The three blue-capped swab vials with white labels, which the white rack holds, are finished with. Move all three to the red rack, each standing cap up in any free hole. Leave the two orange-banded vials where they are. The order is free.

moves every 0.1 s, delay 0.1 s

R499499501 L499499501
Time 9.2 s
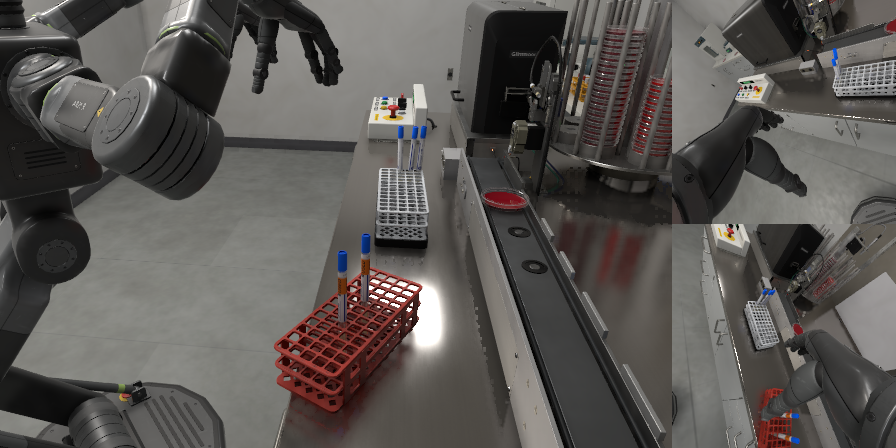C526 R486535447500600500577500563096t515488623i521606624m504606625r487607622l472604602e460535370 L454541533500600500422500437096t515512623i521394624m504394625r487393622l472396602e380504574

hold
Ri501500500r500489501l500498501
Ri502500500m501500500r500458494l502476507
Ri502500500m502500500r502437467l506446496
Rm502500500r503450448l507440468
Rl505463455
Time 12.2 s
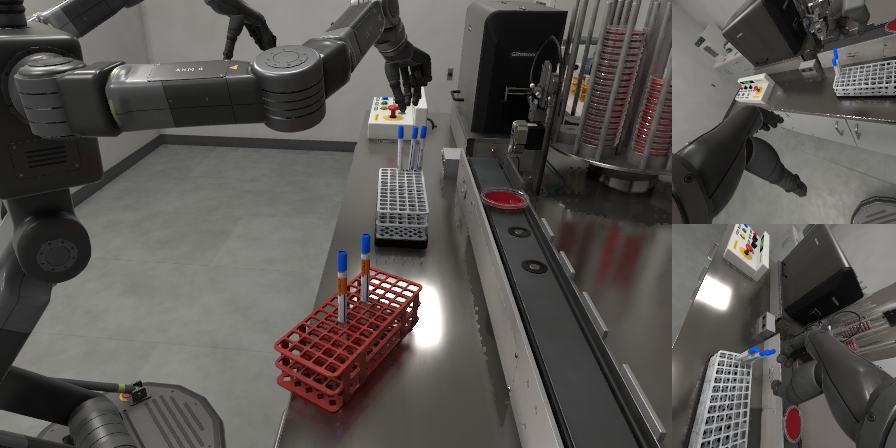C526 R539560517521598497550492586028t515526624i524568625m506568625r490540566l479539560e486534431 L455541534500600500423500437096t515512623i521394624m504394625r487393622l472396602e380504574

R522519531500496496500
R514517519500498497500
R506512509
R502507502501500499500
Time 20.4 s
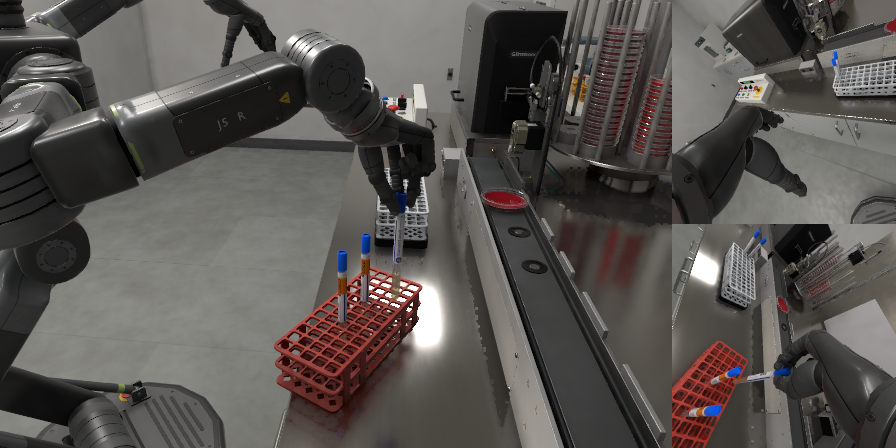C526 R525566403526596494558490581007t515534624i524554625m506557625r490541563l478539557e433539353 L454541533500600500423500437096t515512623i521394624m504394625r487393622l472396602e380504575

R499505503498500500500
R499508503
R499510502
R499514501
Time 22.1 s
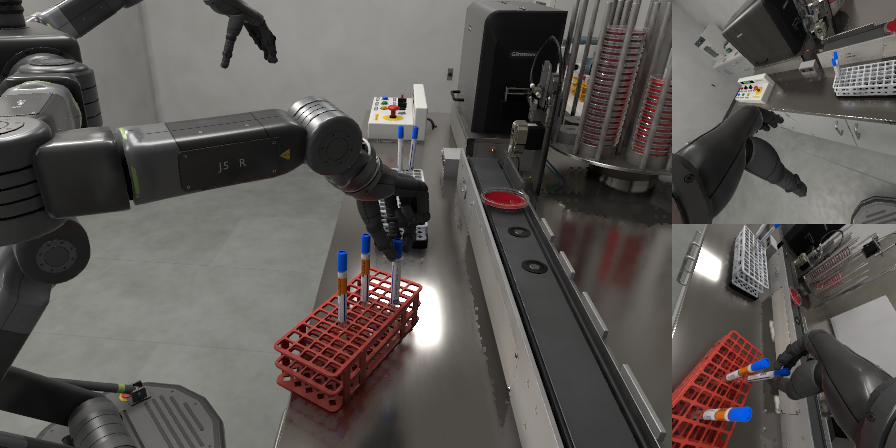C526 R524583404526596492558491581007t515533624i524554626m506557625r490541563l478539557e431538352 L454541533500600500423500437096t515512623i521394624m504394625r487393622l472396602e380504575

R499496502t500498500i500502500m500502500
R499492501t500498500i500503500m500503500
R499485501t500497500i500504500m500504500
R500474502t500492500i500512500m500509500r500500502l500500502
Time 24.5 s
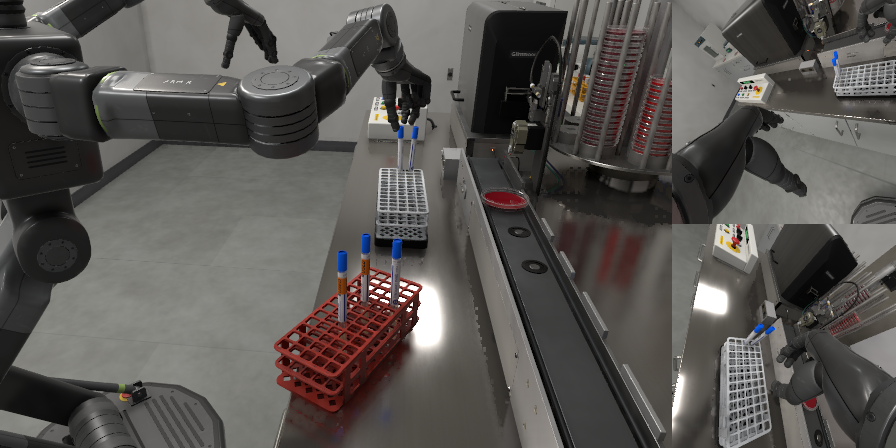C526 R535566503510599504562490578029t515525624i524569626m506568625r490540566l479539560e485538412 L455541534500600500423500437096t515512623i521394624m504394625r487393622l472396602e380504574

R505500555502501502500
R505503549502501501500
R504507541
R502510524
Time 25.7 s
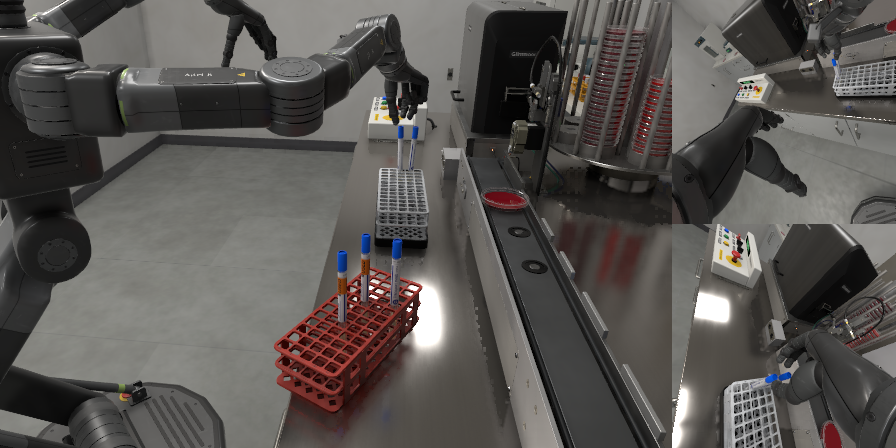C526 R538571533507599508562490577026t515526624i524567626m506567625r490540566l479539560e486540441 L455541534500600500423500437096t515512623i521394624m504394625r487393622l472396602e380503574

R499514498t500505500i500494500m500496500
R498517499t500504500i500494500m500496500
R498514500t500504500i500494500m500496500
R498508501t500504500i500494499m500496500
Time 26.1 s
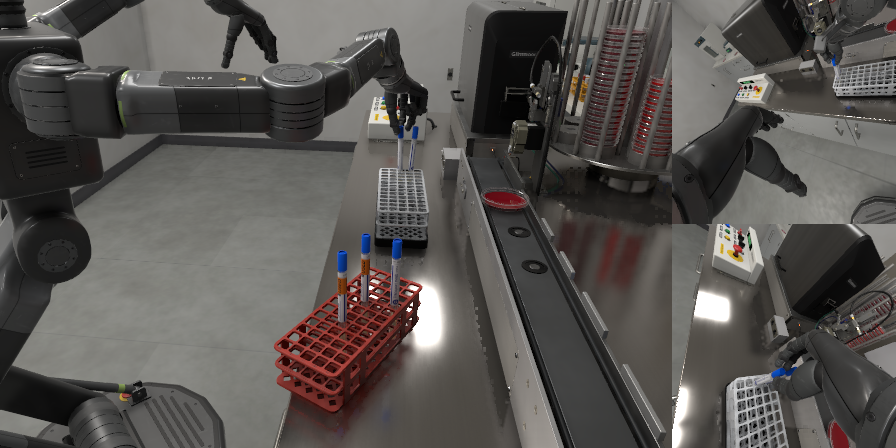C526 R538578532507599508562490577013t515532624i524559626m506562625r490540566l479539560e486542439 L455541533500600500423500437096t515512623i521394624m504394625r487393622l472396602e380504574

R498503501t500504500i500494499m500496500
Rt500505500i500494500m500496500
R499499500t500501500m500496500
R499498500t500503499i499500499m500499499l500500499
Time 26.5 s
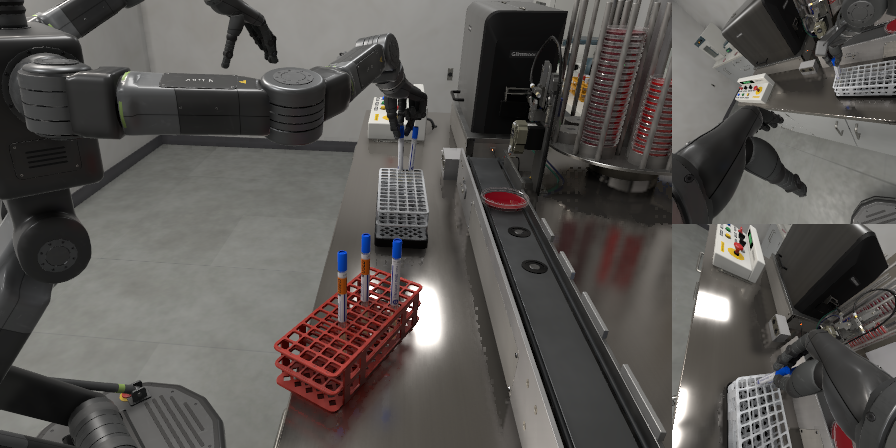C526 R538579532507599508562490577005t515535625i524553626m506558626r490540566l479539560e486543439 L455541534500600500423500437096t515512623i521394624m504394625r487393622l472396602e380503574

R498493500r500501498l500500498
R498486500
R498476500r500500498l500501498
R498469500
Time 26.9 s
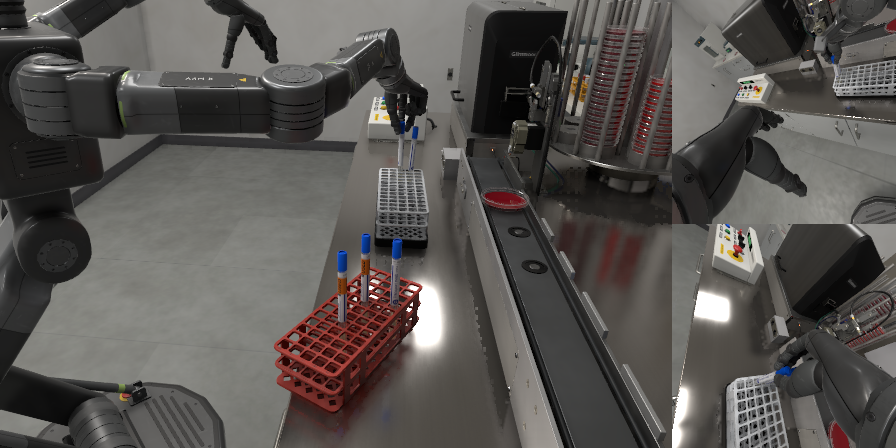C526 R538576532507599508562490577006t515536624i524554625m506559625r490541564l479539558e486542439 L455541534500600500423500437096t515512623i521394624m504394625r487393622l472396602e380504574

R498466500
R499468500i500499500r500501499
R499475500
R498483500
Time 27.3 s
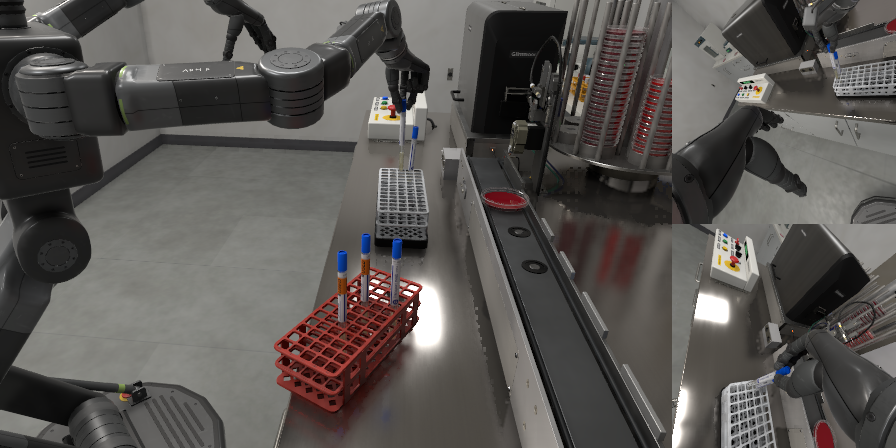C526 R538563532507599508562489577006t515536624i524554625m506559625r490541563l478540557e486537441 L455541534500600500423500437096t515512623i521394624m504394625r487393622l472396602e380503574

R498491501
hold
hold
hold
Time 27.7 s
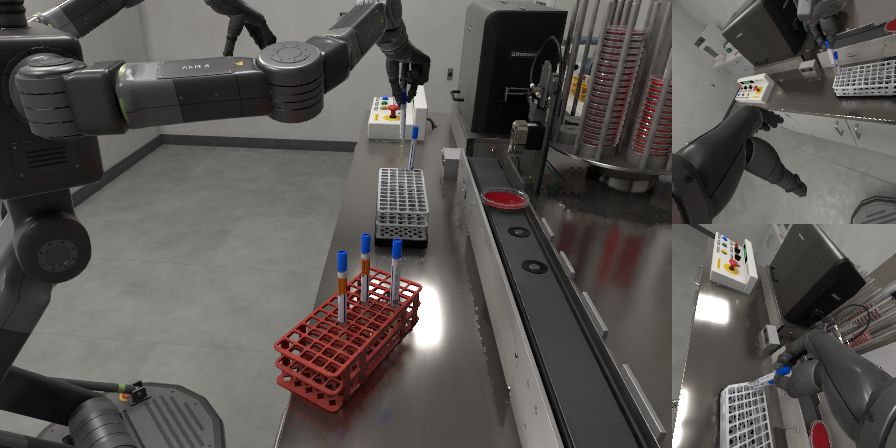C526 R538560532507599508562490577005t515536624i524554625m506559625r491541563l478540557e485535442 L455541534500600500423500437096t515512623i521394624m504394625r487393622l472396602e380504574

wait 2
R498498499
hold
R498499499
hold
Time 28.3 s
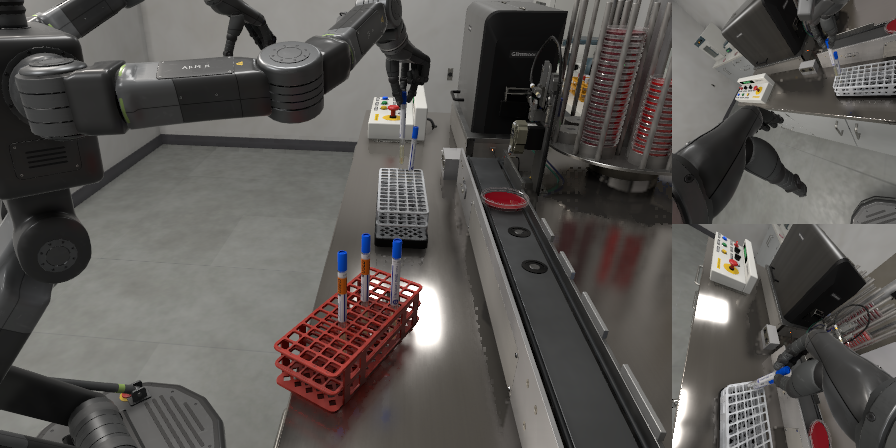C526 R538560532507599508562490577005t515536624i524554625m506559625r491541563l478540557e485535442 L455541534500600500423500437096t515512623i521394624m504394625r487393622l472396602e380503574

hold
hold
hold
R498498495
R497498488e501497486
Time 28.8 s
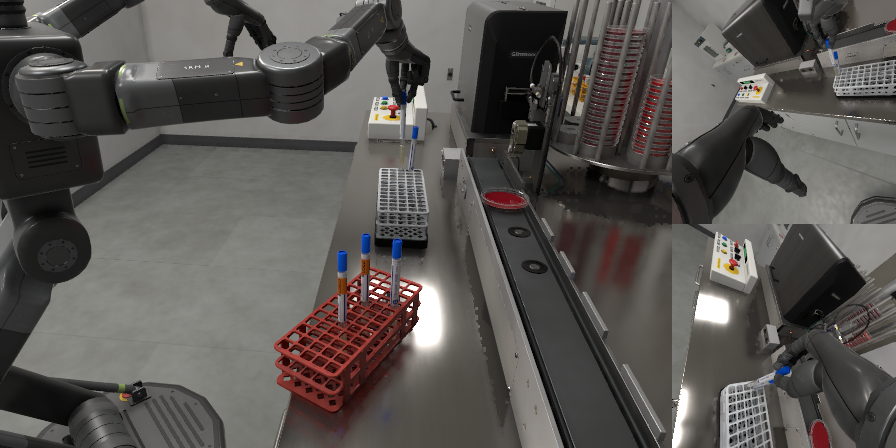C526 R538560532507599508562490577005t515536624i524554625m506559625r491541563l478540557e486535441 L455541534500600500423500437096t515512623i521394624m504394625r487393622l472396602e380503574

R497497476e502500476
R497496464e502503467
R496496454500500501500e500503458
R495497447499500501500e497501452
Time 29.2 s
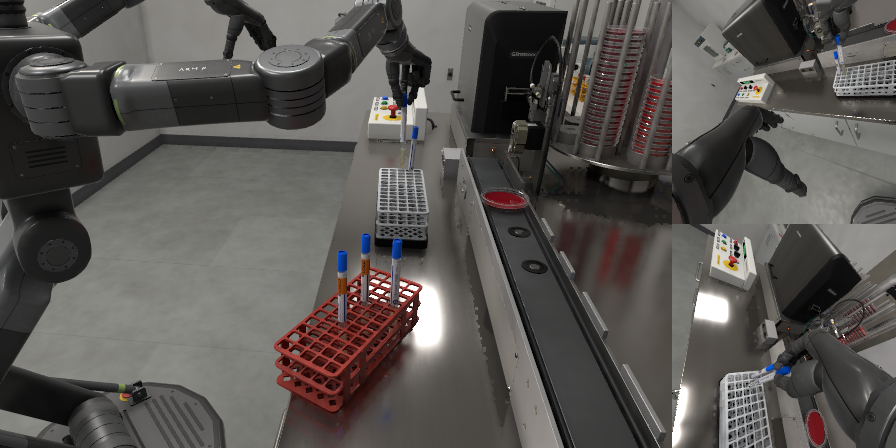C526 R538560523507599508562489577005t515536624i524554625m506559625r491541563l478540557e486535432 L455541534500600500423500437096t515512623i521394624m504394625r487393622l472396602e380503574

R495498445
R495497445499500501500
R495498445499500502500
R495499445
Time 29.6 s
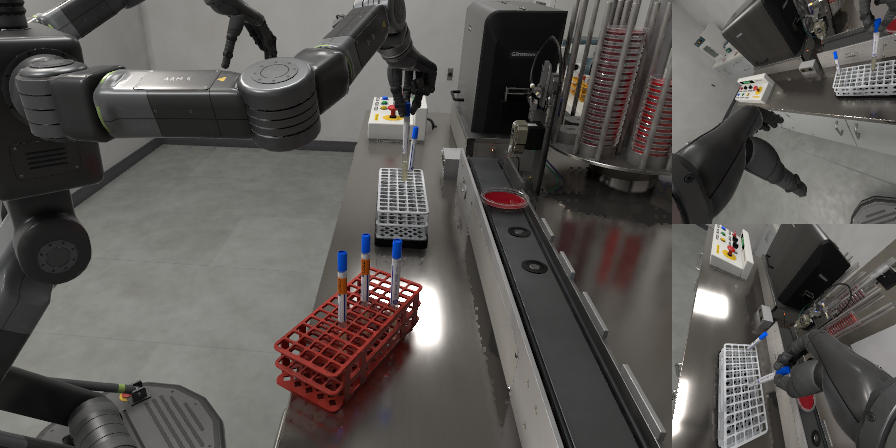C526 R537559500506600507563490577005t515536624i524554625m506559625r491541563l478540557e484536411 L455541533500600500423500437096t515512623i521394624m504394625r487393622l472396602e380504574

R495499445499499501500
R496500444498499501500
R496501444
R495501446499500501500
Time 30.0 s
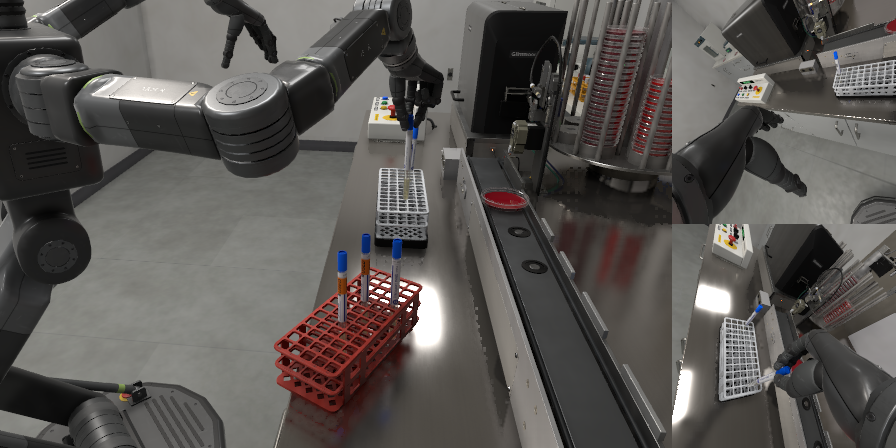C526 R535560476505600506562493578005t515536624i524554625m506559625r491541563l478540557e478538393 L455541534500600500422500437096t515512623i521394624m504394625r487393622l472396602e380504574

R495500446499500501500
R495501445
R496501444499500501500
R496501445499500501500
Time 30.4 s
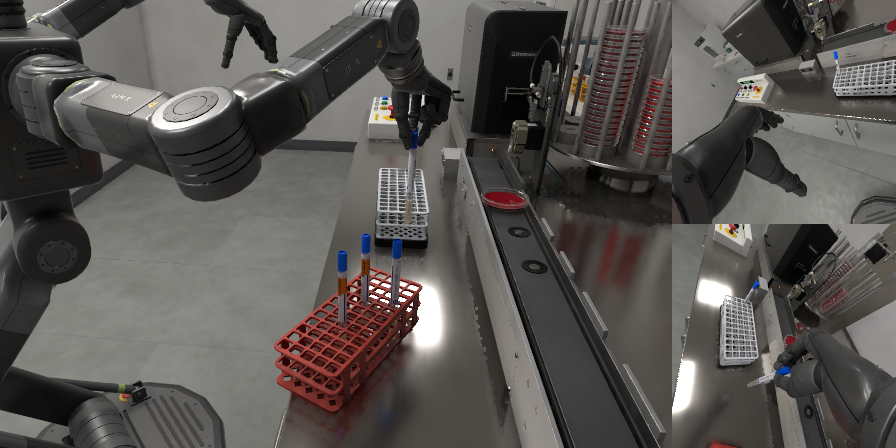C526 R534561452504600504562494578005t515536624i524554625m506559625r491541563l478540557e468538377 L455541534500600500422500437096t515512623i521394624m504394625r487393622l472396602e380504574

R496503445
R495504447499500501500
R496506452
R496508461
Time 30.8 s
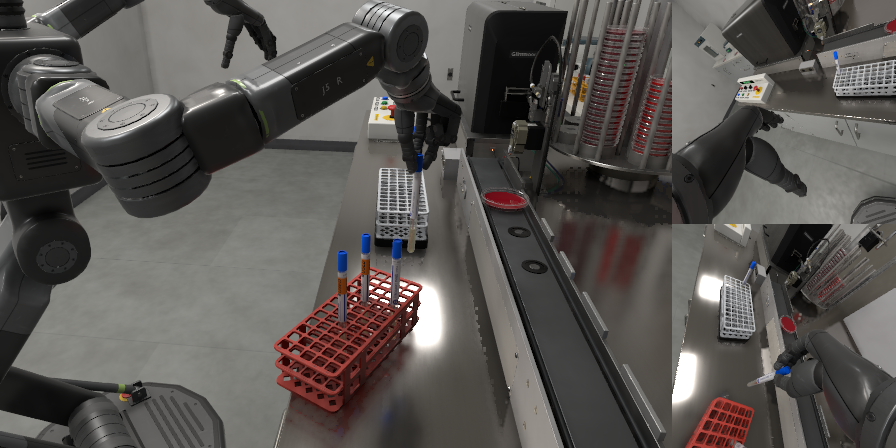C526 R533562429503600504562495578005t515536624i524554625m506559625r491541563l478540557e457538367 L455541533500600500423500437096t515512623i521394624m504394625r487393622l472396602e380504575

R498507474499500500500
R498505485
R499502494
hold
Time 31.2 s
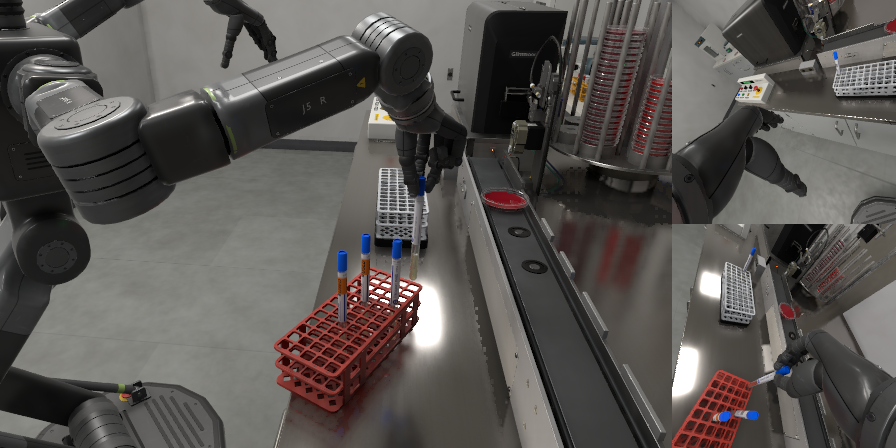C526 R533566416503600503562496578005t515536624i524554625m506559625r491541563l478540557e451537362 L454541533500600500423500437096t515512623i521394624m504394625r487393622l472396602e380504575

hold
hold
hold
hold
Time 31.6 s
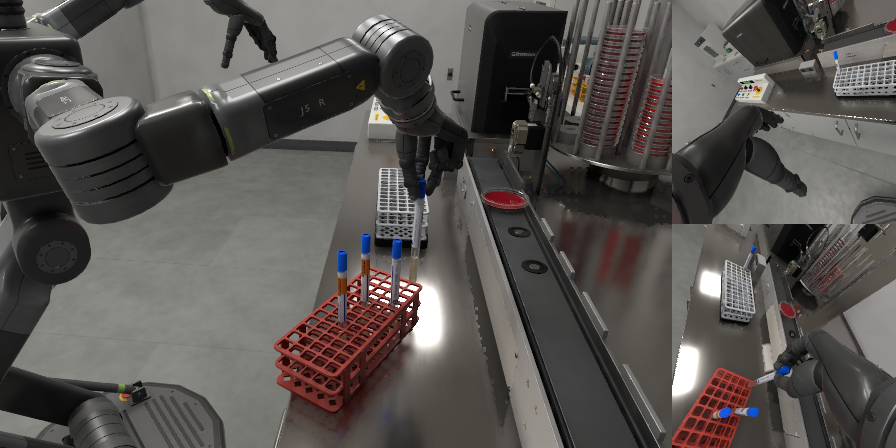C526 R533566416503600503562496578005t515536624i524554625m506559625r491541563l478540557e451537362 L454541533500600500423500437096t515512623i521394624m504394625r487393622l472396602e380504575

R500499501
R500499502
hold
hold
hold
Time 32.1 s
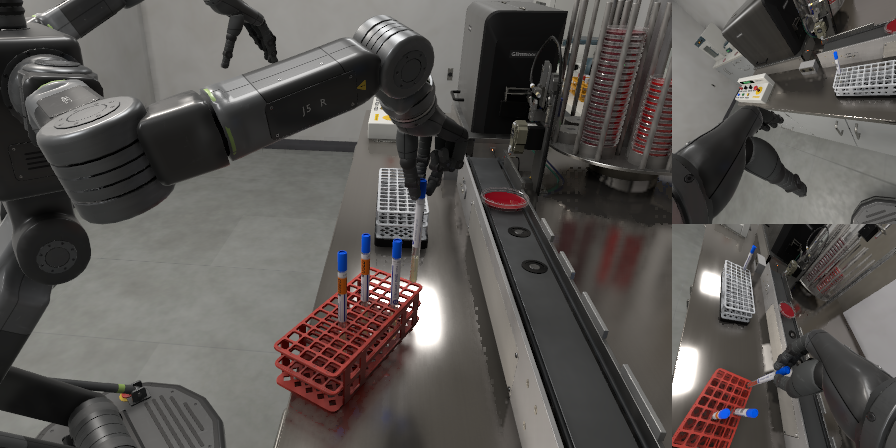C526 R533566416503600503562496578005t515536624i524554625m506559625r491541563l478540557e451537362 L454541533500600500423500437096t515512623i521394624m504394625r487393622l472396602e380504575

R498502500
R498505501500500499500
R498508501
R499511501
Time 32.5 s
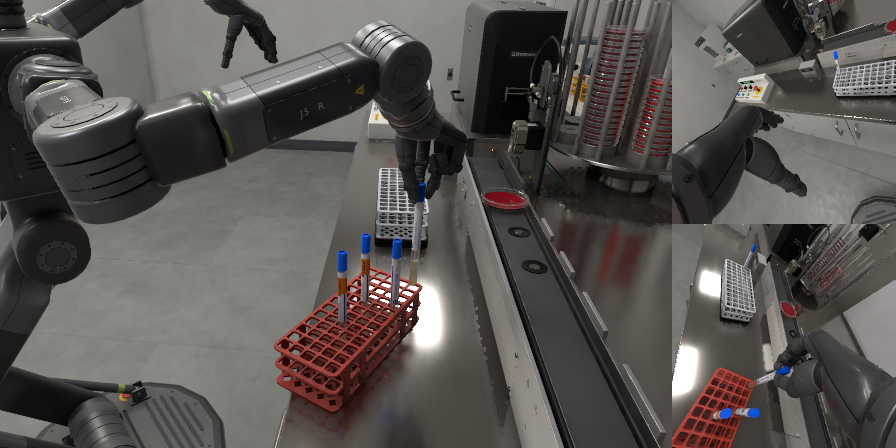C526 R533568416503600503562496578005t515536624i524554625m506559625r491541563l478540557e450537362 L454541533500600500423500437096t515512623i521394624m504394625r487393622l472396602e380504575

R499517501
R499522501
R499524500
R499522500e496503497
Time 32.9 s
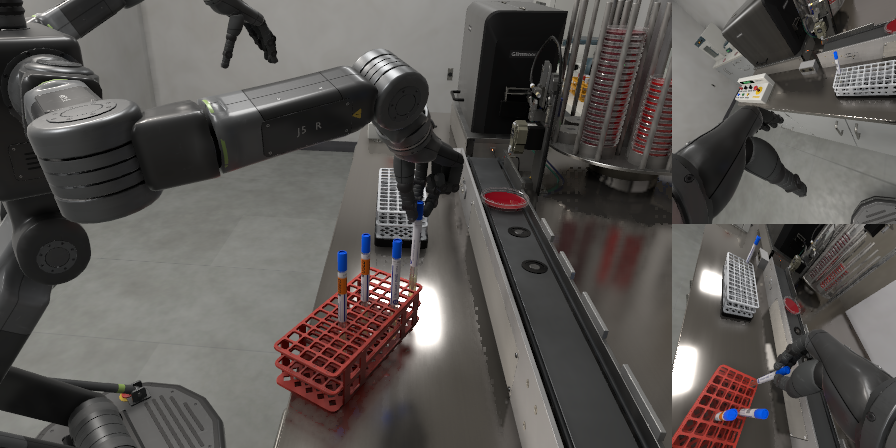C526 R533576416503600503562496578005t515536624i524554625m506559625r491541563l478540557e449536361 L454541533500600500423500437096t515512623i521394624m504394625r487393622l472396602e380504575

R499517500
R499511501
R499507501
hold
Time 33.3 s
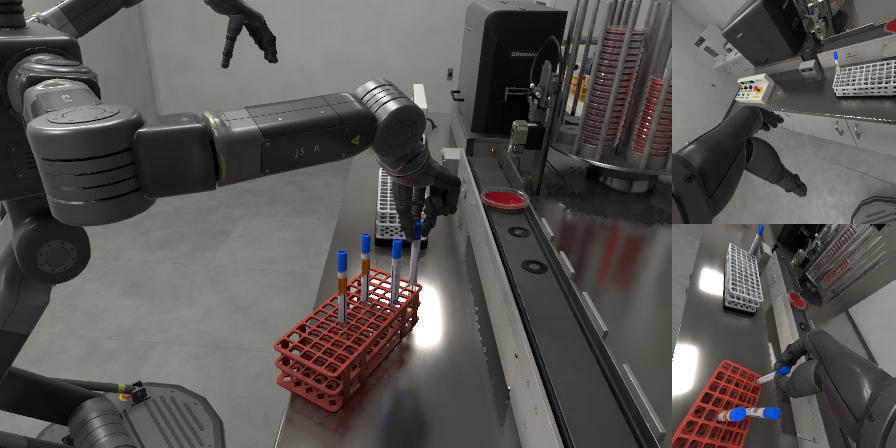C526 R533583416503600503562496578005t515536624i524554625m506559625r491541563l478540557e448537361 L454541533500600500422500437096t515512623i521394624m504394625r487393622l472396602e380504575

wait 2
Rt500501500m500499500
R499499501t499500500i500499500m500499500
R499498501t500499500i500501500m500501500
R499496501t500498500i500502500m500502500
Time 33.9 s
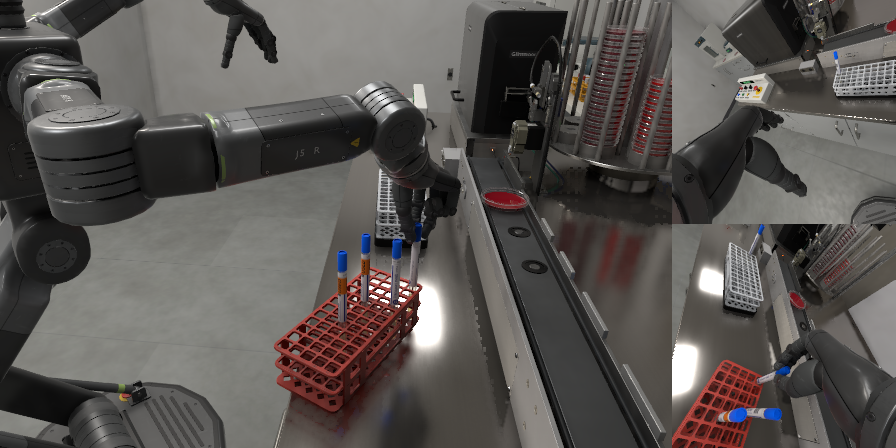C526 R533583416503600503562496578006t515535625i524554625m506559625r491541563l478540557e448537361 L454541533500600500423500437096t515512623i521394624m504394625r487393622l472396602e380504575

R499492501t500498500i500503500m500503500
R499485501t500497500i500504500m500503500
R499473502t500492500i500512500m500508500r500500502l500500501
R500464506t501492500i500512500m500508500
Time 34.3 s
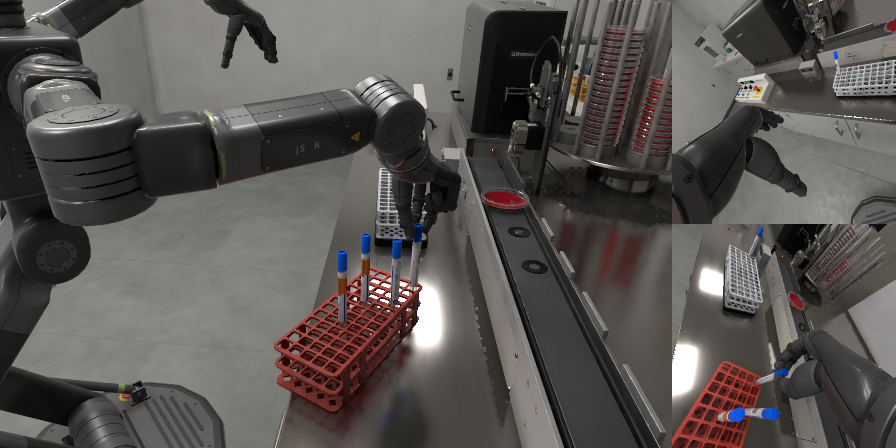C526 R533582416503600503562496578010t514533625i524556625m506561625r491541563l478540557e449537361 L454541533500600500423500437096t515512623i521394624m504394625r487393622l472396602e380504575

R502463521501502500500m500505500l500500501
R504470538501504501500m500501500r500499501l500500501
R506482551501505502500t500499500
R507493555501506502500r500499501
